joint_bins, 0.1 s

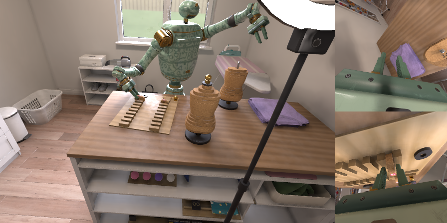R joints -20 21 73 99 128 -139 -33, 174 -552 857, 48 38 -79, -64 77 -1, 26. L joints 124 8 -97 52 115 -73 148, 696 18 1286, 66 -27 -70, -71 7 -70, 29. Torso joints 331. Base. Camera 1149 -1145 1443, -62 57 -53, 66 75 5

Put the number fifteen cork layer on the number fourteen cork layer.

128 128 128 128 128 128 128 61 128 128 128 128 128 128 128 67 128 128 128 128
